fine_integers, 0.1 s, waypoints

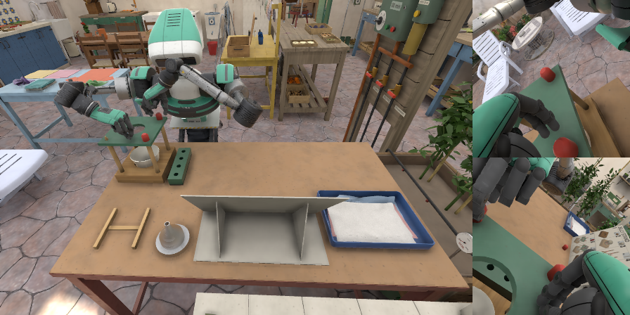R 454 -159 234, -1 20 -98, 1 98 20, 0, tips 15 41 124, 23 50 125, 6 50 125, -10 42 61, -22 40 55. L 304 -83 250, 6 -4 -100, -8 100 -4, 42, tips 15 -18 125, 24 -76 126, 6 -75 125, -10 -40 66, -22 -39 59. Base. Camera 1163 283 696, -77 -3 -63, -2 100 -3
45384,-15873,23435,-73,-31201,-3091,0,1494,4123,12388,2336,5023,12543,593,5024,12516,-982,4151,6079,-2156,3987,5536,30427,-8350,25049,-1326,30804,-626,4229,1452,-1813,12451,2391,-7557,12561,588,-7526,12549,-970,-4016,6592,-2159,-3935,5906,0,0,0

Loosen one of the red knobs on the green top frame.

45385,-15873,23518,-74,-31200,-3092,0,1576,4503,12263,2287,4841,12477,663,4893,12451,-988,4165,6058,-2096,4001,5618,32012,-8283,26573,-1346,30809,-622,4243,1461,-1809,12452,2388,-7569,12561,584,-7533,12545,-975,-4013,6555,-2135,-3932,5881,-56,0,0
